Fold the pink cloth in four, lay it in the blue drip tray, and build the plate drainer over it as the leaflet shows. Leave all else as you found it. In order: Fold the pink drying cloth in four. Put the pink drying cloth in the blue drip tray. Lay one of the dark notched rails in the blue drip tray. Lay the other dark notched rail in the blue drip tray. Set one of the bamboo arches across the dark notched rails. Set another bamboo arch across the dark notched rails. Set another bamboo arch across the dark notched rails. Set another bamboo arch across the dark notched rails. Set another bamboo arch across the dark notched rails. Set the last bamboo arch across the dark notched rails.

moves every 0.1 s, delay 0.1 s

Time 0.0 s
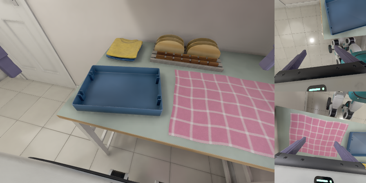C550 R590540300500600500402500520128e618488232 L415542303500600500598500480128e373495243 E512550

hold
B500500495
B500500483
B500500466
R501500499 L501500500 B500500451
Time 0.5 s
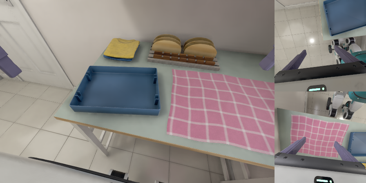C550 R590540300500600500402500520128e618488232 L415542303500600500598500480128e374495243 E512550

L501500501 B500500441
B500500435
R501500500 B500500434
L501500500 B500500437
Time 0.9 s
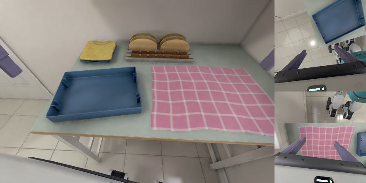C550 R590540299500600500402500520128e619489231 L415542303500600500598500480128e374494244 E512550

R500500500 B500500446
B500500459
L499500499 B500500474
R499500501
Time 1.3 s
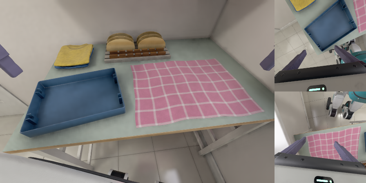C550 R590540299500600500402500520128e619489231 L415542303500600500598500480128e374494244 E512550

R499500501 L499500499
hold
hold
R500500500 L500500500
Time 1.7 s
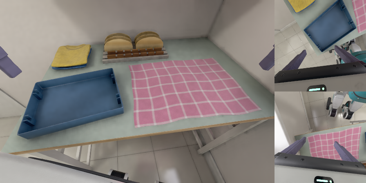C550 R590540300500600500402500520128e618488232 L415542303500600500598500480128e373495243 E512550

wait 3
E491500
E470500
E450501
E445501
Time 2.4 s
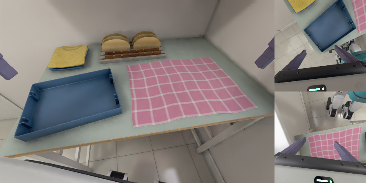C550 R585540306500600500401500513128e618488240 L410542297500600500599500487128e373495235 E508550

E460501
hold
hold
hold
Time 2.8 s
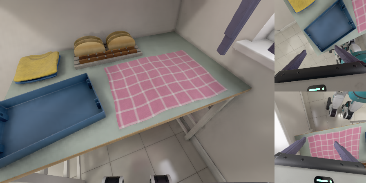C550 R571540319500600500400500497128e615488259 L400542281500600500600500503128e374495213 E498550

hold
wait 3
L500501500500499500500
L500502501501497498500
L500504501501494497500
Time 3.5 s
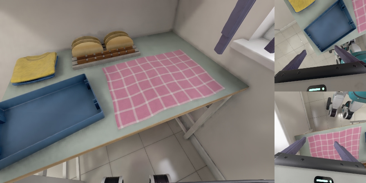C550 R571540319500600500400500496128e615488260 L400543281501600501600499506128e374496212 E498550

L499507502501491495500
L500509503501488493500e490519499
L501511505501485492500e488524500
L503513506501483491500e489525501
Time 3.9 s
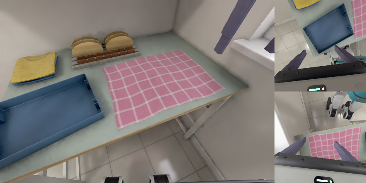C550 R571540319500600500400500496128e615488260 L400547282511599503597489524128e370503212 E498550

L507515508500481489500e488530503
L510516510499480487500e489531506
L514517513497480486500e489534510
L519518515496480486500e490538516
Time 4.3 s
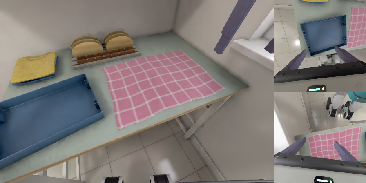C550 R571540319500600500400500496128e615488260 L404554287528596508581472551128e365517215 E498550

L525518518494480486500e492537521
L532515519492480486500e494534527
L538513520490481486500e498534533
L544511520488483487500e501531539
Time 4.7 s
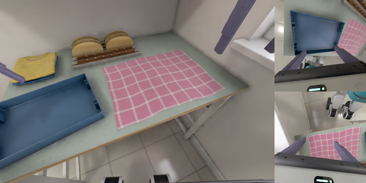C550 R571540319500600500400500496128e615488260 L418561295546589508555465576128e363533227 E498550

L549508520487485490500e505526544
L553504518486486492500e509518546
L556502514485487495500e513512548
L558500510485488498500e516504548
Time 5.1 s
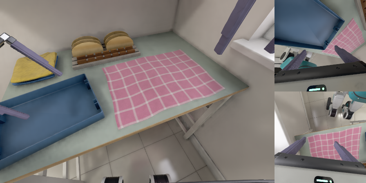C550 R571540319500600500400500496128e615488260 L441563302555583499533479592128e367542248 E498550

L558499505486488501500e520498548
L556498501487489504500e524492548
L553499498488489507500e527484545
L549501495490488509500e529478541
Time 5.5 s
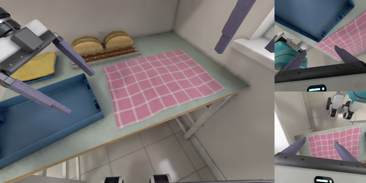C550 R571540319500600500400500496128e615488260 L466563303550586491517501599128e378538270 E498550

L544503492492488511500e531476536
L537506491494488512500e532475531
L532506491496487513500e531470525
L526509491498487513500e531470520
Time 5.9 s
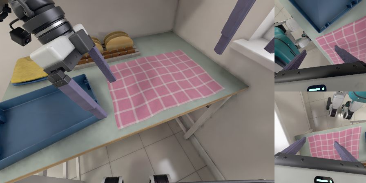C550 R571540319500600500400500496128e615488260 L484565299534593490497512599128e393526285 E498550

L520509493501487513500e529470515
L515509494502488512500e528471511
L510509496503489511500e526473507
L507508498503489510500e523478505
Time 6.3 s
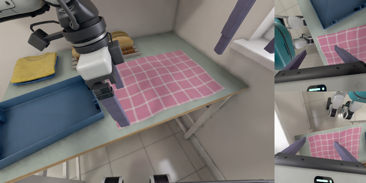C550 R571540319500600500400500496128e615488260 L491569297517599497476507597128e405513290 E498550

L505507499503490508500e520481503
L503506500503492506500e516484501
L501504500503495505500e512488500
L500503500502497504500e508492500
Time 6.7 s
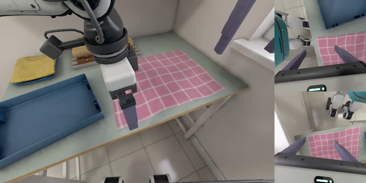C550 R571540319500600500400500496128e615488260 L492572297506600503464499593128e413506291 E498550

L500502500501498502500
hold
hold
R508508498500504500460e509510498 L500508500500500499460
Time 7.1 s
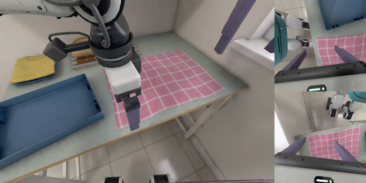C550 R571540319500600500400500496128e615488260 L492572297504600504463498593128e414505291 E498550

R518517497500509501460e518520496 L500517500501500499460
R527526496500513501460e524527490 L500524500500500500460
R532530495501515501500e526532487 L500527500
R531530495501517501500e523531487 L500524500
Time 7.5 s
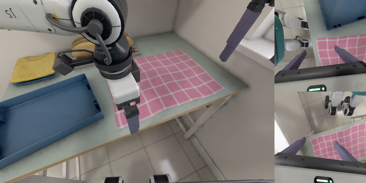C550 R582551317499600501401498514110e624500256 L492582297504600504462498593108e414509292 E498550

R526526496501518500460 L500518500501500500460
R519521498500518500460 L500509500501500500460
R513516500500518500460 L499503500500500500468
R508513501500517500460e505512498
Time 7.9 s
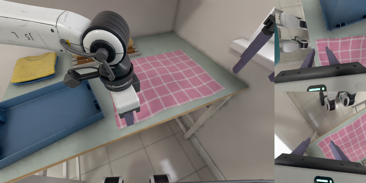C550 R591561317498600502409497541087e630508252 L492587297504600505462497593036e414512293 E498550

R505510502500517500500e504511500
R502509504500518500471e501505502
R500510506500518500500e499500502
R499514509500518501500
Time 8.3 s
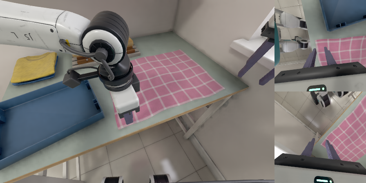C550 R592565318499600502424498564048e631511253 L492587297504600504462498593036e414512293 E498550

R497518513500517501500
R496523518499517501500e496504515
R495528522499518501500 L500500500
R494532525500517501500
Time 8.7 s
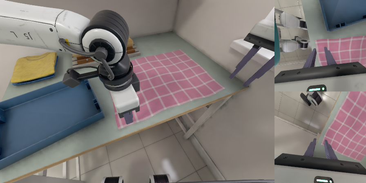C550 R591575326498600501444498583036e628512259 L492587297504600504462497593036e414512293 E498550

R493532525500516501500e491508522
R494526521500513501500
R496518515500509501500
R498508508
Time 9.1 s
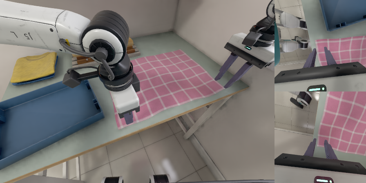C550 R588587335497600501462498592036e624514268 L492587297504600504462497593036e414511293 E498550

hold
hold
hold
R502506498 L499507499
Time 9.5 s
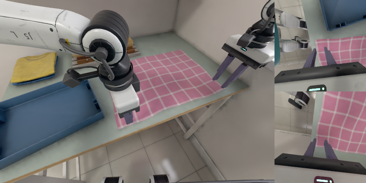C550 R588587335497600501462498593036e624514268 L492587297504600504462497593036e414511293 E498550

R504513497 L498514498
R504515497500500501500 L499516498
R502514498 L499515499
R501513499 L499513499
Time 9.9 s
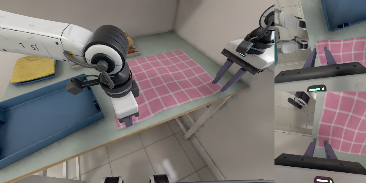C550 R589593334496600501462497593036e626517267 L491593296504600504462498593036e414515294 E498550

R500511500500500500488 L500510500500500499488
R499507502 L499506503
R498502505501500500476 L497502505500500500476
R497501507 L497502507501500501500
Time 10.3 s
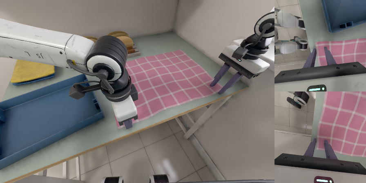C550 R589596335496600502462497593016e625518268 L491596297505600505462497593022e413516294 E498550

R498501507501500500492 L497502506501500501490
R498501507502500501494 L497502506502500501494
R497501506502500501500 L497502507502500501494
R498501504 L498502504
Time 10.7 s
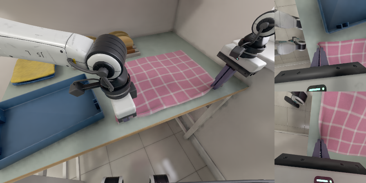C550 R588596338495600504462494592003e625518269 L490596300504600507462495593004e413516294 E498550

R500501502501500500500
hold
hold
hold
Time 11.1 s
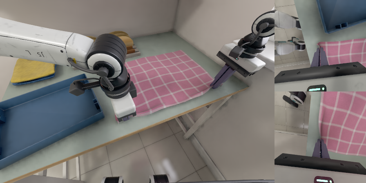C550 R588596338495600505462494592003e625518269 L490596300504600507462495593004e413516294 E498550

R500490500 L500490501
R501479500 L501478500
R503469498 L503469497
R505464496e502489492 L506465496499500500500
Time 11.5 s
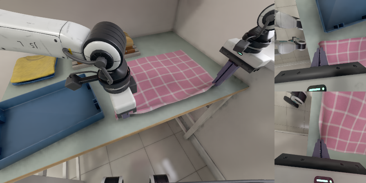C550 R588588338495600505462493592003e625516267 L490587299504600507462495593003e413512293 E498550

R508459495e501486491 L508458495
R510453494500500500500 L510453494498500499500
R511450493 L511451494498500499500e508477493
R511451494500500500500 L511451494498500499500e510476492
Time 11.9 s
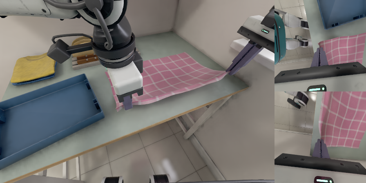C550 R592568335495600506462493592003e626510263 L494567297505600505462497593003e416503290 E498550

R511453494 L510452493498500499500e512479493
R509455494501500500500 L509455494498500500500e511481493
R507464495 L507465495498500500500e510485495
R506475497 L506476497e507490496
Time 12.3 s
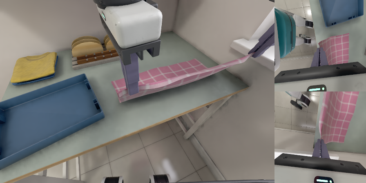C550 R597549333494600507463491592003e625505261 L498548294506600502462500593003e421494288 E498550

R503488499 L503488499
hold
R500500500
hold
hold
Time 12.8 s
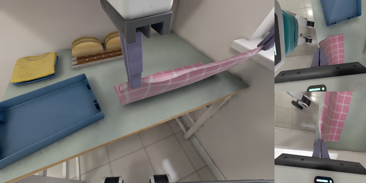C550 R597545332495600507462492592003e624504261 L499545294506600502462500593003e422493287 E498550

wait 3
R498510506 L498510506
R496521514501501500500 L496521514
R493531523502501500500 L494531523
R491536529503500501500 L492536529
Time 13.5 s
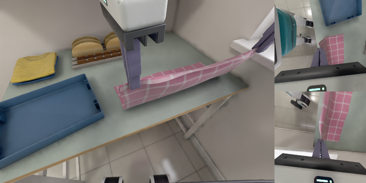C550 R596551337495600507463491593003e623506264 L498551298506600502462501593003e420498289 E498550

R489536534503500501500 L490537535
R488535537503500501500 L489535538
R487534538504500501500e485505524 L489534539
R488534539505500501500e484506523 L489534538
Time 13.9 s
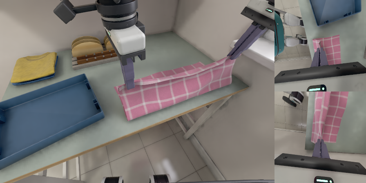C550 R591568352493599511463488592003e618509275 L494567314505600501462501593003e418508293 E498550

R488534538505500501500 L489535537
R489535536505500501500 L490535536
R490532531504500501500 L492532531
R492527525504500501500 L494527524
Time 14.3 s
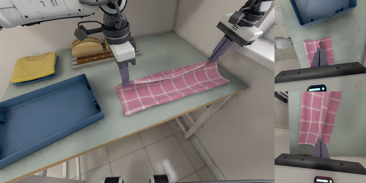C550 R586583367492598516463482591003e610515285 L489583330505600501462501593003e418518296 E498550

R494521519 L495521518502501500500
R496516514502500500527 L496516514502501500527
R497509508 L498509508
hold
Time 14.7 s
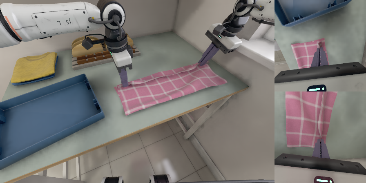C550 R584592375491598519463479591003e606519289 L487592337505600502463500593003e419522297 E498550

hold
hold
R500500501 L500500500
R500500502500500500514
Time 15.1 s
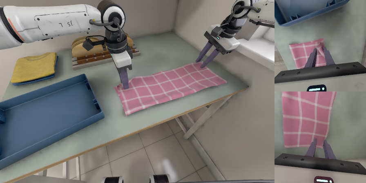C550 R584592375492598519464479591030e606519289 L487592338505600503463500593030e419522297 E498550

R497501511
R494500519
R493492520
R492482515500499500500
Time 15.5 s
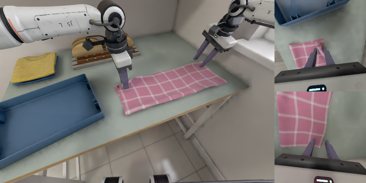C550 R582592381491598519463479591044e598521295 L487592338505600503463500593030e419522297 E498550

R485481500500494499500
R477486485500489497500
R471493476500485496500
R468500473500483497500e510488492
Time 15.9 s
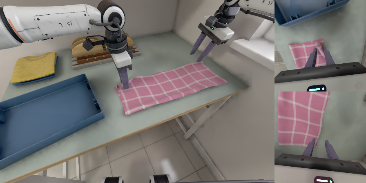C550 R574585379492598518452480586044e599516293 L487592338505600503463500593030e419522297 E498550

R466503472499482497500
R466503471499482497500
R465502470499482497500
R465502470499482497500
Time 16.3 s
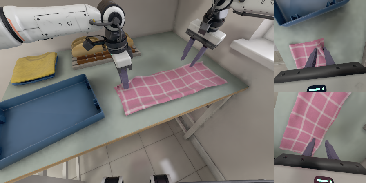C550 R559586366493599516430484569044e601512291 L487592338506600503463500593030e419522297 E498550

R463502469499482497500
R465502471499484497500
R479500482499490498500
R493500494
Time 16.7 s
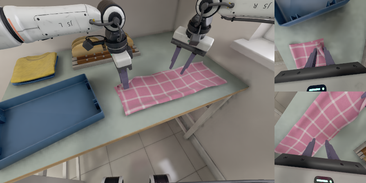C550 R544587354494599513414488550044e599510291 L487592338506600503463500593030e419522297 E498550

hold
hold
hold
R484500486499493499500e494494501 L497501511500500500514
